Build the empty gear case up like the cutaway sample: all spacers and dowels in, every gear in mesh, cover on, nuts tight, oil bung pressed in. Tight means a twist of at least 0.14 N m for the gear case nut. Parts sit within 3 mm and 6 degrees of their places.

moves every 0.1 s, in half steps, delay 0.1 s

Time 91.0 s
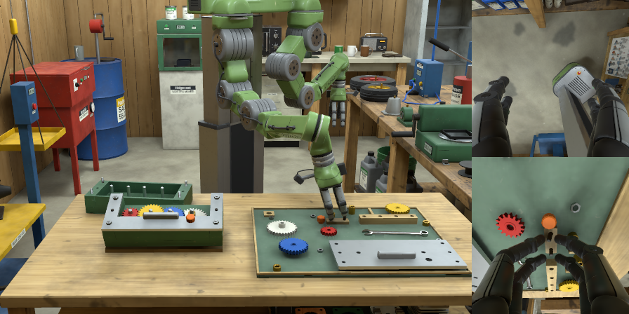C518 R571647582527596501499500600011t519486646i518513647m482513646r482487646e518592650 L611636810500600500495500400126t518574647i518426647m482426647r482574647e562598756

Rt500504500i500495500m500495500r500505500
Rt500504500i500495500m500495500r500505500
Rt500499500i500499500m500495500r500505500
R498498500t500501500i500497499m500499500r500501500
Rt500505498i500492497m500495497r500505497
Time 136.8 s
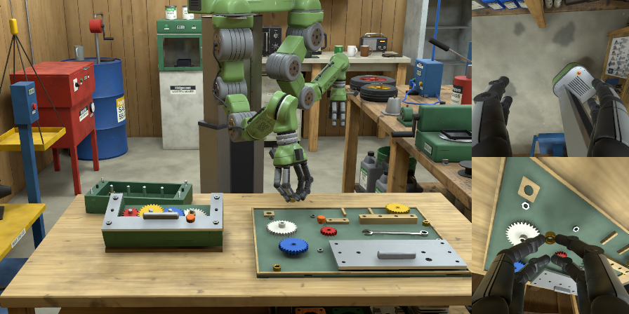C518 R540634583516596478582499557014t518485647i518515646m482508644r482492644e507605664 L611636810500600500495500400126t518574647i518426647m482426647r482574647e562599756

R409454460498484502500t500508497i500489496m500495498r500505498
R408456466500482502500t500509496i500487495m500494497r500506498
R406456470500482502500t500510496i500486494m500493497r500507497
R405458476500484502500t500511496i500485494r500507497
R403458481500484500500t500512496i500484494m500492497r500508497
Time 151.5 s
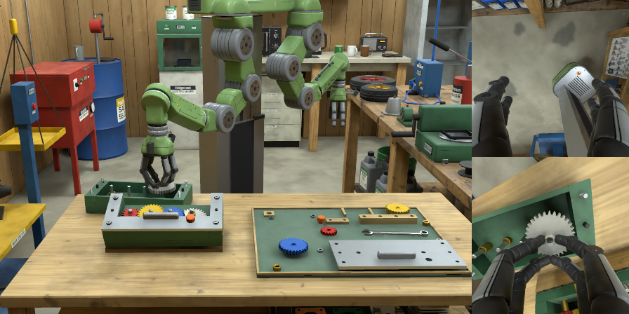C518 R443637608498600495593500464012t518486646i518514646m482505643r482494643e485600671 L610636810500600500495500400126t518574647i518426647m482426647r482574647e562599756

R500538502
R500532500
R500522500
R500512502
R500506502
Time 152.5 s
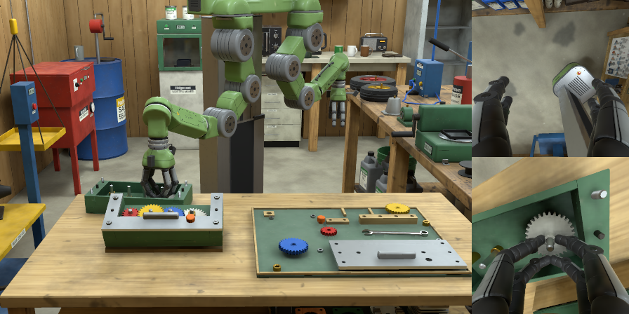C518 R443644608498600495593500464013t518486646i518514646m482506643r482494643e485604672 L610636810500600500495500400126t518574647i518426647m482426647r482574647e562599756

Rt500499500i500501500m500501500r500499500
Rt500499500i500501500m500502500r500499500
R500494502t500498500i500502500m500502500r500498500
R500474502t500494500i500505500m500508501r500492501
R500452502i500506500m500510502r500490502
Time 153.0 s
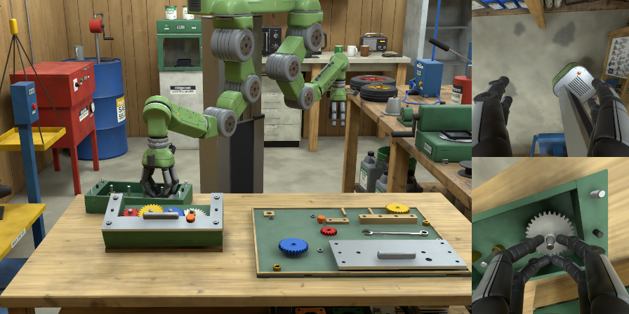C518 R443642608498600495593500464020t518482646i518518646m482510643r482490644e485603672 L610636810500600500495500400126t518574647i518426647m482426647r482574647e562599756

R500446502t500497500i500504500m500510502r500490502
R500450500t500499500m500507502r500493502
R500468500m500505501r500495501
Rm500503501r500497501
hold
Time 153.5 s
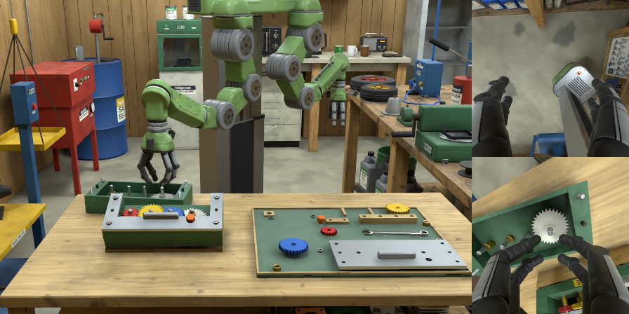C518 R443632608498600495593500464028t518478646i518522646m482520646r482480646e484597671 L610636810500600500495500400126t518574647i518426647m482426647r482574647e562599756

hold
B501499500
B507494498
B518485494
B526478492
B525478492
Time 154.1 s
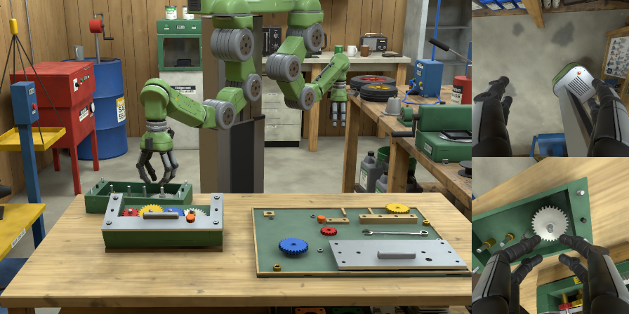C518 R442631606498600494593500463028t518478646i518522646m482521646r482479646e484597666 L611637807500600499494499400126t518574647i518426647m482426647r482574647e563599751

B516486495
hold
R499490520
hold
hold
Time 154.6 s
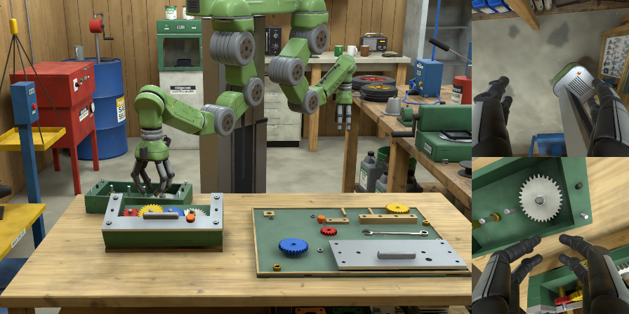C518 R441632596498600495592500461028t518478646i518522646m482521646r482479646e484597658 L613636794500600500492500400126t518574647i518426647m482426647r482574647e564599742

hold
hold
hold
hold
hold
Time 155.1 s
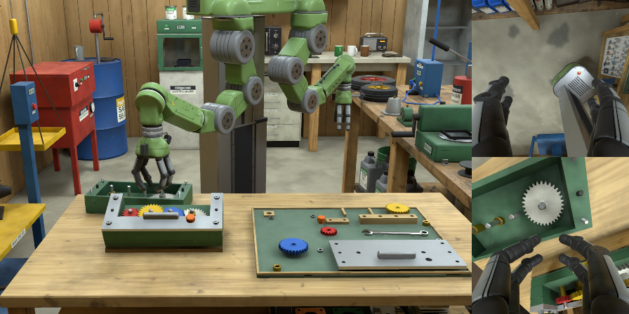C518 R441632595498600495592500461028t518478646i518522646m482521646r482479646e484597657 L613636793500600501492501400126t518574647i518426647m482426647r482574647e564599741

hold
R501470494t500494500i500506500m500506500r500494500
R503446475t500489500i500512500m500512500r500488500
R507438451t500484500i500516500m500516500r500484500
R515442431t500483500i500518500m500518500r500482500
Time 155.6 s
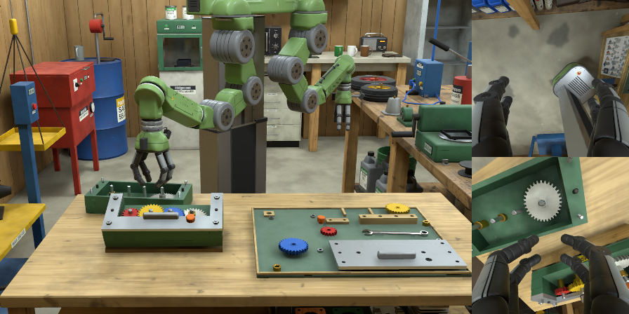C518 R441624593498600495592500461044t518470647i518529647m482529646r482471647e482590653 L613636794500600500492500400126t518574647i518426647m482426647r482574647e564599741

R534458423t500486500i500515500m500515500r500485500e493458445
R556478422500500500500m500510500e503474447
R576488433500500500500e517484459 Le500502500
R591490445e527488472 Le500504500
R599492456500500498500
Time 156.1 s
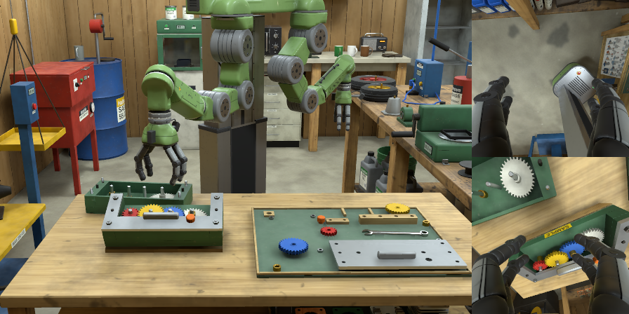C518 R452617574498600497592501461077t518454647i518546647m482546646r482454647e482583642 L613636794500600500492500400126t518574647i518426647m482426647r482574647e564599741

R600494464
R600494464
R600496466
R600498466500500498500
R600500466
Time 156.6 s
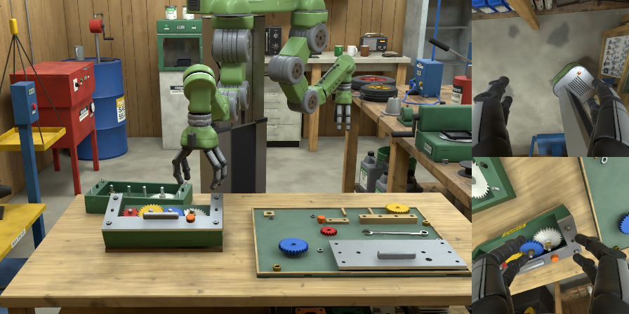C518 R483615561498600497592501461077t518453647i518547647m482547646r482454647e493582633 L613636794500600500492500400126t518574647i518426647m482426647r482574647e564599741

R600502466
R598508467500500498500
R594524467
R588540468500498498500
R585550468
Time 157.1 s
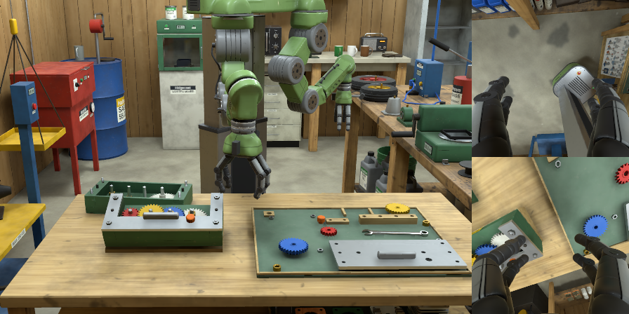C518 R510620551499600499592501461077t518453647i518547647m482547646r482454647e504585623 L613636794500600500492500400126t518574647i518426647m482426647r482574647e564599741

R583554471500500498500
R581556471
R579554471497500496500
R563544475497500496500
R546534484
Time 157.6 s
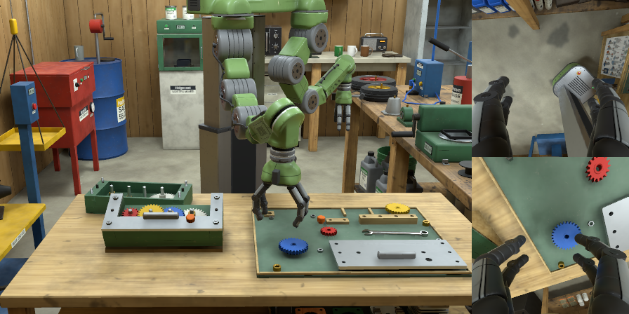C518 R530633543499600500592501461077t518453647i518547647m482547646r482454647e512589615 L613636794500600500492500400126t518574647i518426647m482426647r482574647e564599741

R523518493
hold
hold
hold
hold
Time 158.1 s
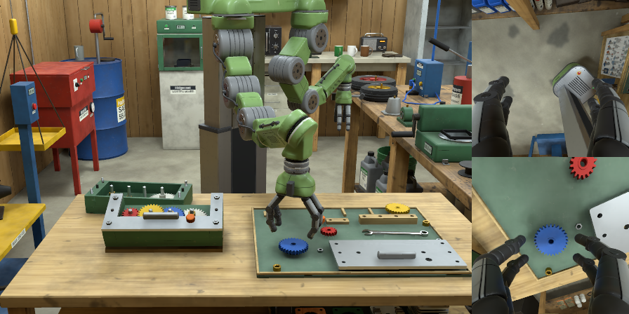C518 R537638541500600500592500461077t518453647i518547647m482547646r482454647e515590614 L613636794500600500492500400126t518574647i518426647m482426647r482574647e564599741

R500518498
R499536494
R497538496
R498532500t500503500i500497500m500497500r500503500
R498524502500500500500t500505500i500495500m500495500r500505500
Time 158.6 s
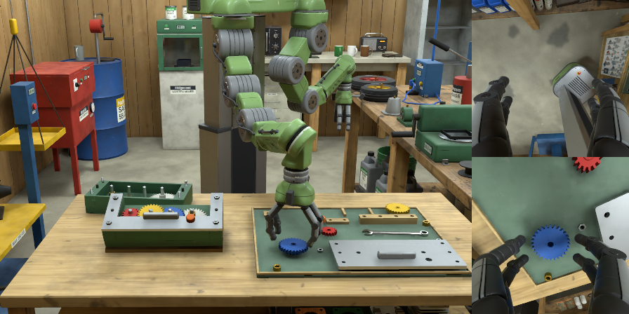C518 R537645539500600500592500461077t518453647i518547647m482547646r482454647e515591613 L613636794500600500492500400126t518574647i518426647m482426647r482574647e564599741

R498516502t500505500i500495500m500495500r500505500
Rt500505500i500495500m500495500r500505500
R500502502t500501500i500499500m500499500r500501500
R500498502t500506499i500491499m500491499r500509499
Rt500514498i500480497m500480497r500520497
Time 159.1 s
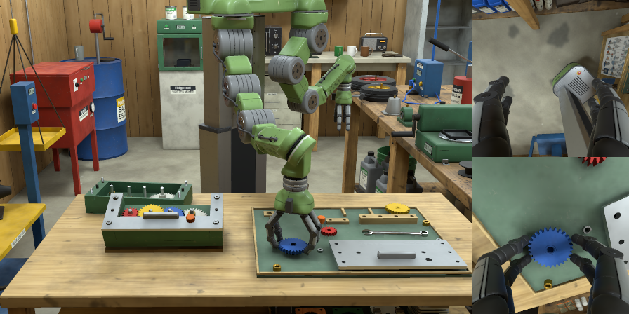C518 R537649539500600500592500461066t518459647i518541647m482541646r482459647e515592613 L613636794500600500492500400126t518574647i518426647m482426647r482574647e564599741

Rt500521496i500470493m500470493r500530493
hold
R498490502i500471493
R498484502t500520496m500474494
R500476502
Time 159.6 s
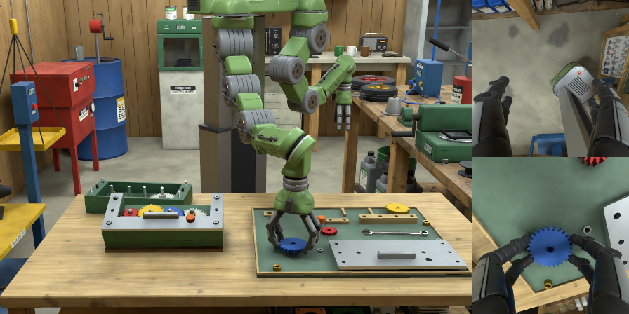C518 R536647539500600500592500461061t519462646i518538646m482537646r482464646e515591613 L613636794500600500492500400126t518574647i518426647m482426647r482574647e564599741

R501472504
R500480502
hold
hold
hold
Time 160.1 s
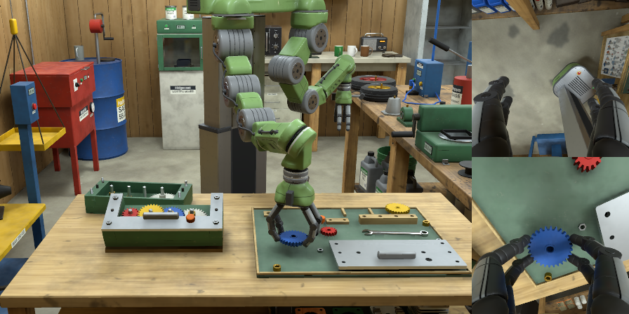C518 R537643539500600500592500461061t519462646i518538646m482537646r482464646e515590613 L613636794500600500492500400126t518574647i518426647m482426647r482574647e564599741

R479480511500504500500
R456458518500510500500
R439442524500516500500
R427434528500518500500
R421430529502518500500
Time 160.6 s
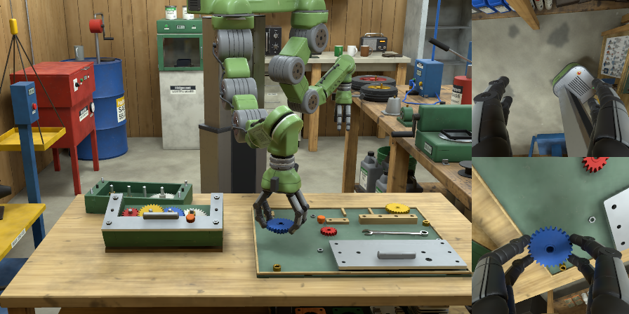C518 R527634543500600499589500454061t519462646i518538646m482537646r482464646e511592616 L613636794500600500492500400126t518574647i518426647m482426647r482574647e564599741

R419432529502518500500
R419434527502518500500
R417436527502518502500
R411448528502520502500
R405462531502520502500
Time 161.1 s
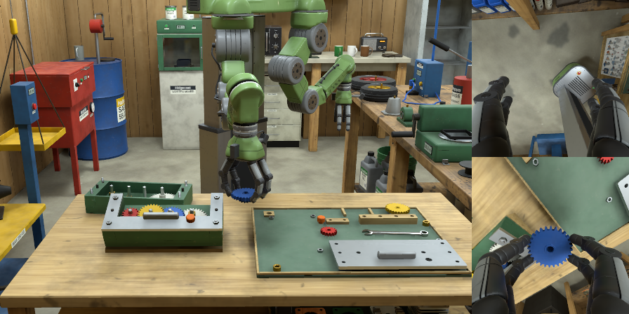C518 R502616551501600499578499437061t519462646i518538646m482537646r482464646e499582623 L613636794500600500492500400126t518574647i518426647m482426647r482574647e564599741

R399478532502520502500
R395490530502520500500
R395498530502520500500
R395500532502518502500
R398500534500518502500
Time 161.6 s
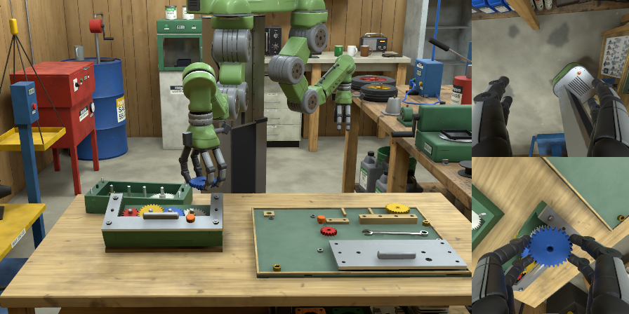C518 R474613560501600500565499424061t519462646i518538646m482537646r482464646e488579630 L613636794500600500492500400126t518574647i518426647m482426647r482574647e564599741

R398500536500518502500
R403500543500516502500
R411502556500516502500
R421502569500516502500
R428502578502514500500
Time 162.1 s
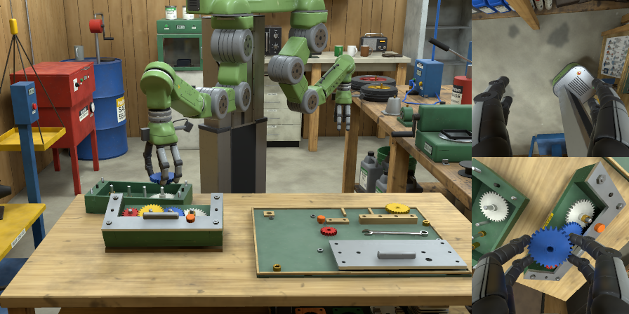C518 R450614571500600499554499416061t519462646i518538646m482537646r482464646e480580636 L613636794500600500492500400126t518574647i518426647m482426647r482574647e564599741

R439504587502514500500
R450510592500514502500e502502562
R460524592500514502500e510516561
R466540591502514500500t499520496i501471493m501474494r501526494
R470548591502512500500
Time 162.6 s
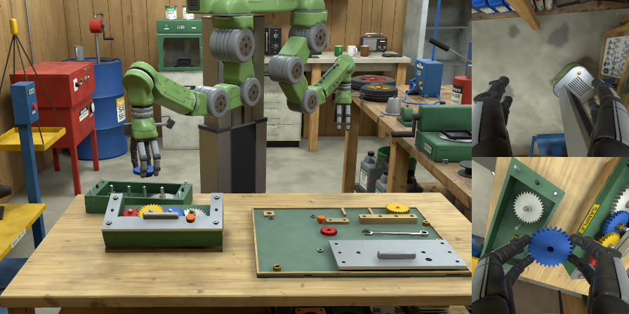C518 R435620598501600499541499409061t519462646i518538646m482537646r482464646e480584654 L613636794500600500492500400126t518574647i518426647m482426647r482574647e564600741

R475548584502512500500
R481544571502512502500
R489534552502508502500i501471493m501474494r501526494
R496518527502504500500i501471493m501474494r501526494
R499506508i501471493m501474494r501526494
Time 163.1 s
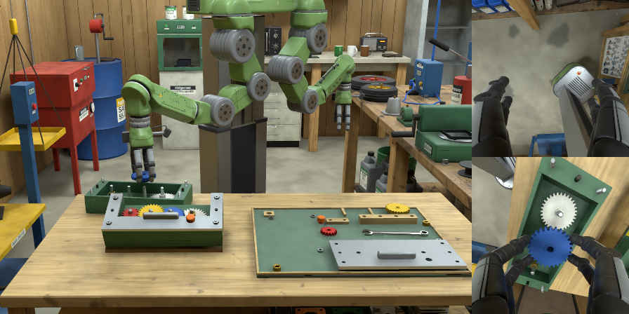C518 R430630614500600499533499405061t519462646i518538646m482537646r482464646e484592663 L613636794500600500492500400126t518574647i518426647m482426647r482574647e564599741

Ri501471493m501474494r501526494
Ri501471493m501474494r501526494
Ri501471493m501474494r501526494
Ri501471493m501474494r501526494
Ri501471493m501474494r501526494
R502498500i501471493m501474494r501526494
Ri501471493m501474494r501526494
Ri501471493m501474494r501526494
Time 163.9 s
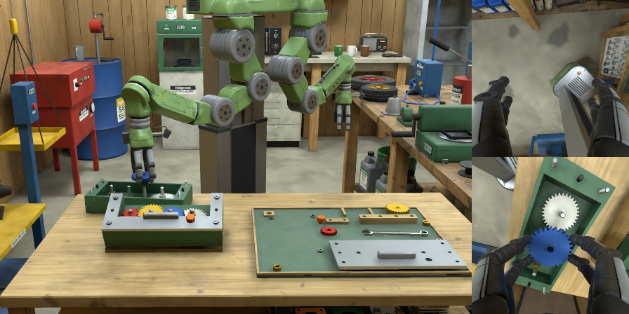C518 R430630614500600500533500405061t519462646i518538646m482537646r482464646e484592663 L613636794500600500492500400126t518574647i518426647m482426647r482574647e564599741

Ri501471493m501474494r501526494
Ri501471493m501474494r501526494
R500506500i501471493m501474494r501526494
R500514498i501471493m501474494r501526494
R498518498i501471493m501474494r501526494
R500516500i501471493m501474494r501526494
R500518502i501471493m501474494r501526494
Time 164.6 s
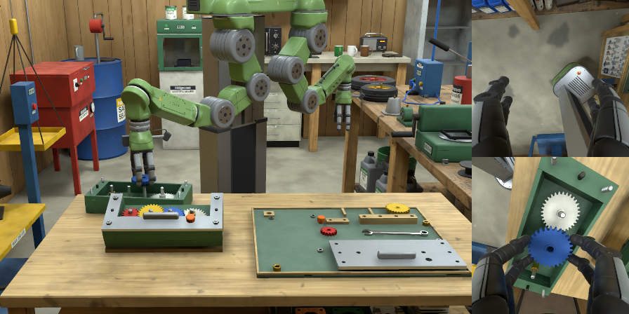C518 R430633614500600500533500405061t519462646i518538646m482537646r482464646e484594663 L613636794500600500492500400126t518574647i518426647m482426647r482574647e564599741

R500522502i501471493m501474494r501526494e504508503
R500528500i501471493m501474494r501526494e505506505
R502532500i501471493m501474494r501526494
R502528502i501471493m501474494r501526494
R500518500i501471493m501474494r501526494
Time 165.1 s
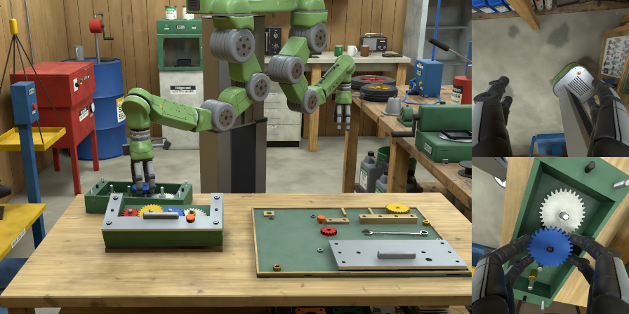C518 R430640614501600500533500405061t519462646i518538646m482537646r482464646e485597664 L613636794500600500492500400126t518574647i518426647m482426647r482574647e564599741

R500510500500492500500i501471493m502474494r502526494
R500504500500478500500i502471493m502474494r502526494
R502502502500466500500i502471493m502474494r502526494
R502500502500464500500i502471493m502474494r502526494
R500498500500464500500i502471493m502474494r502526494
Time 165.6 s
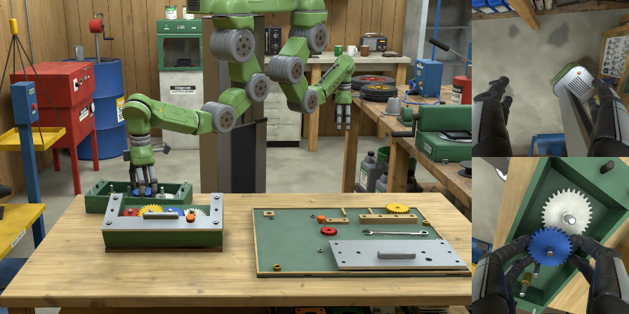C518 R430643614501600500549500413061t519462646i518538646m482537646r482464646e485597664 L613636794500600500492500400126t518574647i518426647m482426647r482574647e564599741

R500500500500464500500i502471493m502474494r502526494
Ri502471493m502474494r502526494
R500502502498510500500i502471493m502474494r502526494
R500502502498518502500i502471493m502474494r502526494
R500502500500500500500i502471493m502474494r502526494
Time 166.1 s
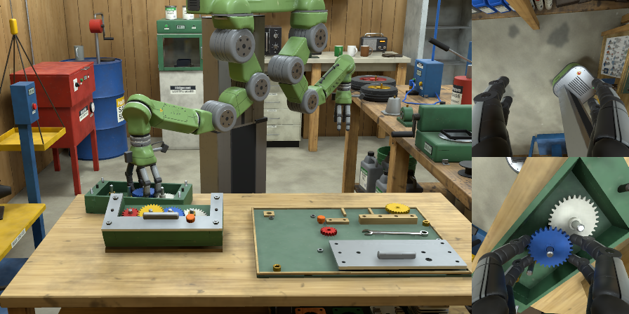C518 R430643614500600500560499420061t519462646i518538646m482537646r482464646e485597665 L613636794500600500492500400126t518574647i518426647m482426647r482574647e564599741

R500504500500488500500i502471493m502474494r502526494
R500504500500492500500i502471493m502474494r502526494
R502504500i502471493m502474494r502526494
Ri502471493m502474494r502526494
Ri502471493m502474494r502526494
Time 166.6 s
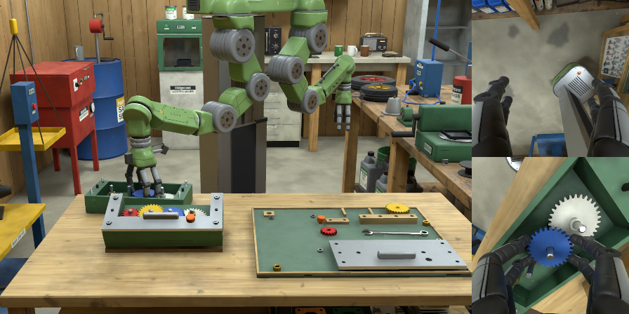C518 R430644613500600500564500423061t519462646i518538646m482537646r482464646e485598665 L613636794500600500492500400126t518574647i518426647m482426647r482574647e564599741

Ri502471493m502474494r502526494
Ri502471493m502474494r502526494
Rt500510498i501485498m501487498r501513498
R500498502t500501500i500499500m500499500r500501500
R500496502t500499500i500501500m500501500r500499500
Rt500499500i500501500m500501500r500499500
Rt500498500i500501500m500501500r500498500
R500500500t500498500i500502500m500502500r500498500
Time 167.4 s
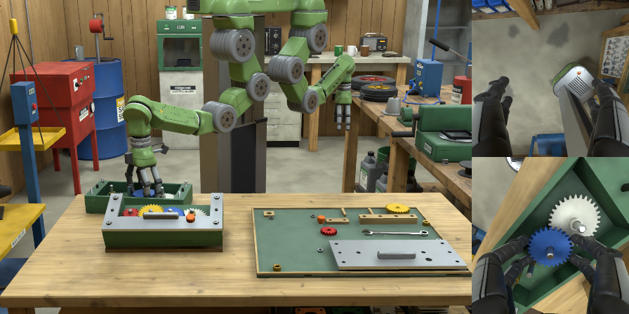C518 R430644614500600500564500423065t519459646i518541646m482539646r482461646e485597665 L613636794500600500492500400126t518574647i518426647m482426647r482574647e564599741

R500486500t500497500i500503500m500503500r500497500
R500462500t500498500i500502500m500502500r500498500
R503444494t500499500i500501500m500502500r500498500
R510436483500498500500t500501500
R517436461t500506500i500494500m500494500r500506500
